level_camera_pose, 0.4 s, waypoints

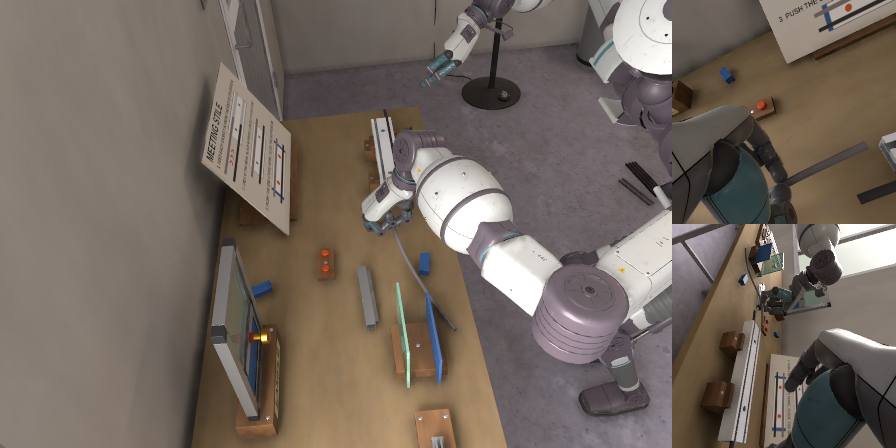R 168 822 1329, -69 71 11, -30 -16 -94, 47, tips 22 11 154, 22 104 155, 9 55 93. L 43 965 915, 27 96 12, 94 -28 21, 0, tips 25 -46 133, 27 -68 135, 9 -56 79. Base. Camera 1024, -7 71 70, 100 10 0
R542706582431571511470484406047t500500500i500500500m500500500 L511741479527596512594472521000t500500500i500500500m500500500 B500500500

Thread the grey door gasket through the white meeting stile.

R542706582431571511470484406048 L512742479526596512594472521000t501489494i502510494m500501500
